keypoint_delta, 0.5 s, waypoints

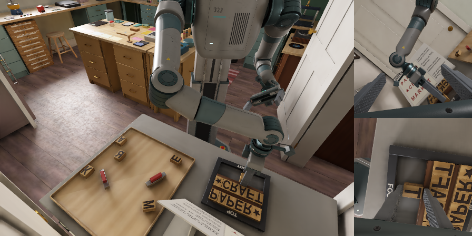R 284 653 397, -1 100 0, -43 0 -90, 49. L 353 471 607, -54 -15 -83, -67 67 32, 128. Base. Camera 1530, 1 66 75, 100 -2 0

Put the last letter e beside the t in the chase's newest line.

R471462510490499504510499496 L500500500501500500501500500 B500500501
